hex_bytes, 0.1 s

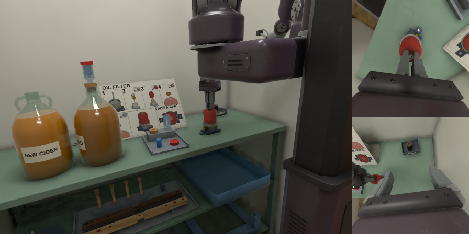R 386 45 1019, -35 74 57, 85 0 53, 90. L 157 220 931, 0 100 -1, -78 1 63, 12. Base. Camera 361, -2 28 96, 100 6 0

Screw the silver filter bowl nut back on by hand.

8008008008008008000A78018018008177EEADEE86800800800
